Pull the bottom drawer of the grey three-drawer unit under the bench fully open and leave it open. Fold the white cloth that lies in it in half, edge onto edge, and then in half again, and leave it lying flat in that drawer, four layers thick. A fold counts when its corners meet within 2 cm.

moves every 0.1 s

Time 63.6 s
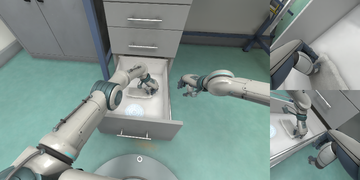C553 R563631343497600509467491594033t515524621i521571623m504572623r488572620l472573608e614549249 L527676375487599507401487505012t515467622i521440622m504441622r487441620l473439608e478590306

Lt501490497i500504500m500501500
hold
Lt501493498l500501500
Lt501493498i500505499m500502500r500503500l500503500
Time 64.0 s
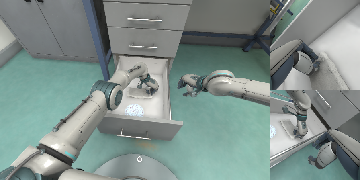C553 R563631343497600509467491594033t515524621i521571623m504572623r488572620l472573608e614549249 L527676375487599507401487505006t515463621i521441622m504442622r487444620l473442608e478590306

Lt501492498
Lm500502500
Lt501493498m500502500r500502500l500501500
Lt501495499l500501500
Lt500497499i499503499l500501500
Li500502499m500501500l500501500
Lt500498500r500501499l500501500
Lt500499500i500501500
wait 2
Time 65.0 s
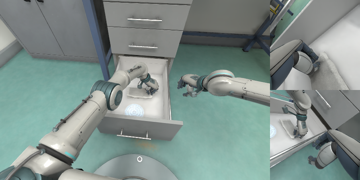C553 R563631343497600509467491594033t515524621i521571623m504572623r488572620l472573608e614549249 L527676375487599506401487505006t515464622i521442622m504444622r487448619l472446607e478590306

L498497500499500501500
L496491500498500501500t500499500
L493482501498500500500
L491475501497500500500
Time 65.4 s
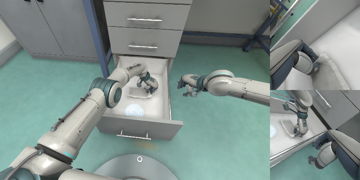C553 R563631343497600508467491594033t515524621i521571623m504572623r488572620l472573608e614549249 L525672375486599504401486505007t515464622i521442622m504444622r487448619l472446607e477585307

L487474501497500501500
L481477501
L475485502499500501500
L472494502499500502500
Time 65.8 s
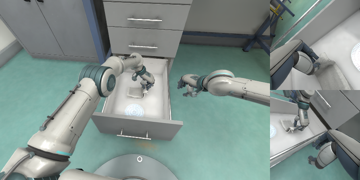C553 R563631343497600509467491594033t515524621i521571623m504572623r488572620l472573608e614549249 L517662375485599502401485505007t514464622i521442622m504444622r487448619l472446607e473573309

L471501501499500502500
L471504501499500503500e492493501
L474507501500500503500
L478510501500500503500
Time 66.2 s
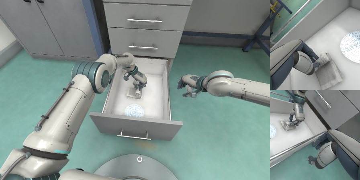C553 R563632343497600509467491594033t515524621i521571623m504572623r488572620l472573608e614549250 L505665376482598501402482505007t514464622i521442622m504444622r487448619l472446607e468571310

L482510501
L488507501500500501500
L494504500
L498502500500500501500
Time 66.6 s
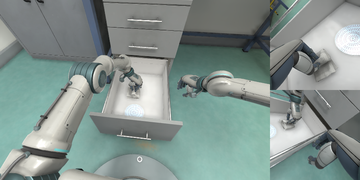C553 R563632343497600508467491594033t515524621i521571623m504572623r488572620l472573608e614549250 L499668376480598501402480505007t514464622i521442622m504444622r487448619l472446607e466573310

hold
hold
L498502501
L496504502
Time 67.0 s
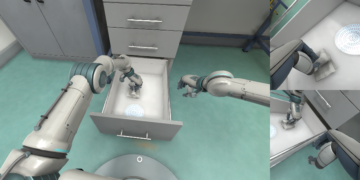C553 R563632343497600508467491594033t515524621i521571623m504572623r488572620l472573608e614549250 L499668376479598501402479505007t514464622i521442622m504444622r487448619l472446607e466573310

L496507502
L498508501
L500508500
L500507500
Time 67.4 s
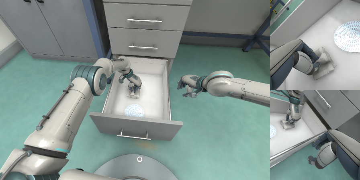C553 R563632343497600508467491594033t515524621i521571623m504572623r488572620l472573608e614549250 L498671377479598501402479505007t514464622i521442622m504444622r487448619l472446607e466576310

hold
hold
hold
Lt500507501
Lt499510502
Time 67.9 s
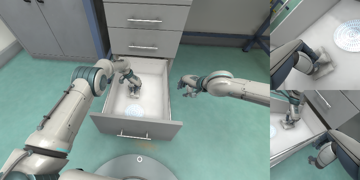C553 R563632343497600508467491594033t515524621i521571623m504572623r488572620l472573608e614549250 L498672377479598501402479505008t514466622i521442622m504444622r487449619l472446607e466577310

Lt499510502
Lt499510501m500500501
Lt499510501
L500501500t498510500
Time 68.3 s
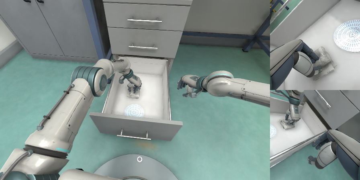C553 R563632343497600508467491594033t515524621i521571623m504572623r488572620l472573608e614549250 L498672377479598501402479505018t513477624i521443622m504445623r487449619l472446607e466577310

Lt498510500r500500501
Lt498510500
Lt498510499
Lt499508499
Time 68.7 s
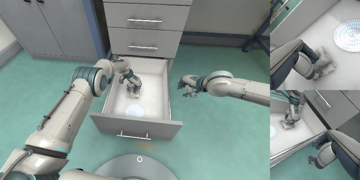C553 R563632343497600508467491594033t515524621i521571623m504572623r488572620l472573608e614549250 L498672377479598501402479505032t511491624i521443622m504445623r487449619l472446607e466577310

Lt499506499
Lt499504500
Lt499503500
L501498500t500503500
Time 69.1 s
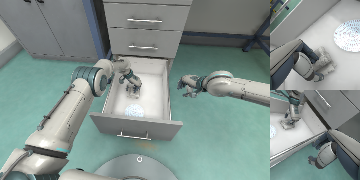C553 R563632343497600508467491594033t515524621i521571623m504572623r488572620l472573608e614549250 L498672377479598501402479505038t510497624i521443622m504445623r487449620l472446607e466577310

L501494500t500503500
L502491499t500503500
L504489500t500503500
L505490500t500503500
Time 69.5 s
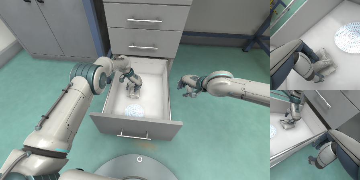C553 R563632343497600508467491594033t515524621i521571623m504572623r488572620l472573608e614549250 L499669377479598501402479505042t510500624i521443622m504445623r487449620l472446607e466574310

L504493500t499503500
L502496500t499503499
Lt499503499
Lt500503499
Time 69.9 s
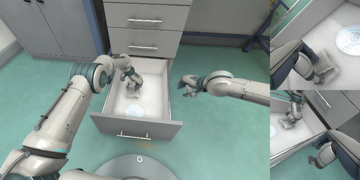C553 R563632343497600508467491594033t515524621i521571623m504572623r488572620l472573608e614549250 L500667377479598501402479505045t509503623i521443622m504445623r487449620l472446607e467573310

Lt500503499
Lt500501499
hold
L500500499500500499500t500498500
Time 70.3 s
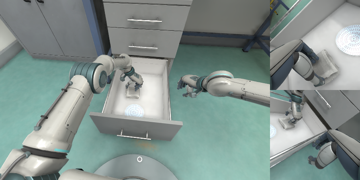C553 R563632343497600508467491594033t515524621i521571623m504572623r488572620l472573608e614549250 L500667376479598501402479505048t509506622i521443622m504445623r487449620l472446607e467573310

L500501496500501498500t500497500
L500501492500502495500
L499501485499503492500
L499502480499505489500
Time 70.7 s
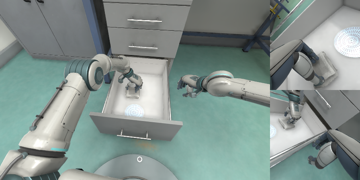C553 R563632343497600508467491594033t515524621i521571623m504572623r488572620l472573608e614549250 L500667374484599501402484507045t509503622i521443622m504445623r487449620l472446607e463569310

L500505480499505490500
L500507485499504492500
L500509492499502495500
L499511497
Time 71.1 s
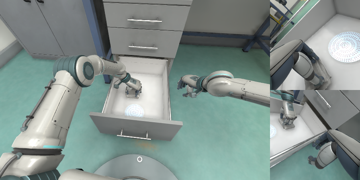C553 R563632343497600508467491594033t515524621i521571623m504572623r488572620l472573608e614549250 L500670367498600501401497514045t509503622i521443622m504445623r487449620l472446607e457568311

L500511499
L500508501
L500505500
L500501500
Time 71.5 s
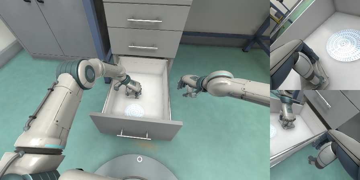C553 R563632343497600508467491594033t515524621i521571623m504572623r488572620l472573608e614549250 L500674366498600500401498514045t509503622i521443622m504445623r487449620l472446607e457572311

L500494500
L500488500500499501500
L500481500500498502500e504480496
L500475500500498502500
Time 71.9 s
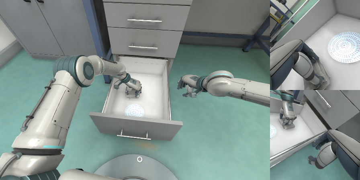C553 R563632343497600508468491594033t515524621i521571623m504572623r488572620l472573608e614549250 L500668366497600500401497512045t509503622i521443622m504445623r487449620l472446607e458566311

L498470500500498502500
L494466500500497501500
L489463499500496500500
L485460498500495499500
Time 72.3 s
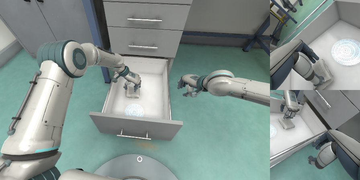C553 R563631343497600508467491594033t515524621i521571623m504572623r488572620l472573608e614549249 L499656366496600501400496509045t509503622i521443622m504445623r487449620l472446607e455553307

L483459497500495498500e486467486
L482458497499495498500
L484462497499495498500
L486467498500495498500
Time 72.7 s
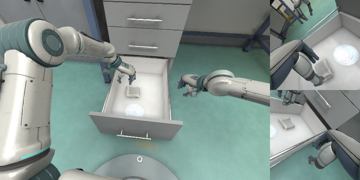C553 R563631343497600508467491594033t515524621i521571623m504572623r488572620l472573608e614549249 L491635364499600500400499500045t509503622i521443622m504445623r487449620l472446607e449539301

L490476499
L494486499499499500500
L497494499499499500500
L499498500
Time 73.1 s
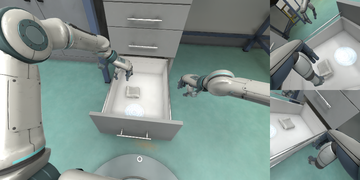C553 R563631343497600508468491594033t515524621i521571623m504572623r488572620l472573608e614549249 L488628364500600500400500497045t509503622i521443622m504445623r487449620l472446607e446534298

hold
hold
hold
hold
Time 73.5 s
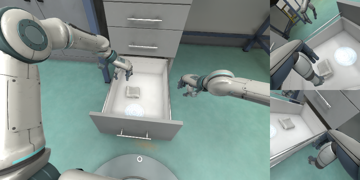C553 R563631343497600508467491594033t515524621i521571623m504572623r488572620l472573608e614549249 L488628364500600500400500496045t509503622i521443622m504445623r487449620l472446607e446534298

hold
hold
hold
hold
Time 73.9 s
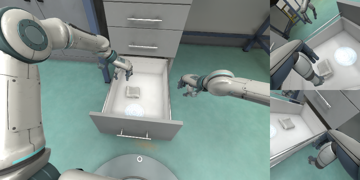C553 R563631343497600508467491594033t515524621i521571623m504572623r488572620l472573608e614549249 L488628364500600500400500496045t509503622i521443622m504445623r487449620l472446607e446534298

done
